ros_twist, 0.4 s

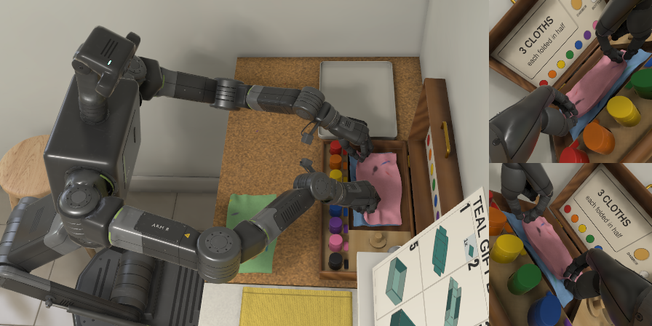R 708 -19 36, 25 0 -97, 88 43 23, 0, tips 15 42 123, 23 56 125, 6 56 124, -10 43 56, -22 42 51. L 698 162 38, 24 0 -97, -94 26 -23, 0, tips 16 -41 123, 24 -54 125, 7 -53 125, -10 -43 56, -22 -42 51. Base. Camera 602 -1018 1433, -12 63 -77, 99 9 -8

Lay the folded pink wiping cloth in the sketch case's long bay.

right_twist: {linear: {x: -0.004, y: 0.000, z: 0.002}, angular: {x: 0.00, y: 0.04, z: 0.00}}
right_gripper: {position: 0.012}
right_thumb: {thumb_x: -0.001, thumb_y: -0.043, thumb_z: 0.008}
right_index: {index_x: 0.003, index_y: 0.030, index_z: 0.003}
right_middle: {middle_x: -0.001, middle_y: 0.026, middle_z: 0.006}
right_ring: {ring_x: 0.001, ring_y: -0.003, ring_z: 0.015}
right_little: {little_x: 0.002, little_y: -0.007, little_z: 0.012}
left_twist: {linear: {x: -0.001, y: 0.000, z: 0.001}, angular: {x: -0.01, y: 0.02, z: 0.00}}
left_gripper: {position: 0.011}
left_thumb: {thumb_x: -0.003, thumb_y: 0.045, thumb_z: 0.009}
left_index: {index_x: 0.002, index_y: -0.035, index_z: 0.004}
left_middle: {middle_x: 0.001, middle_y: -0.032, middle_z: 0.005}
left_ring: {ring_x: 0.002, ring_y: 0.007, ring_z: 0.016}
left_little: {little_x: 0.002, little_y: 0.006, little_z: 0.013}
cmd_vel: {linear: {x: 0.000, y: 0.000}, angular: {z: 0.000}}
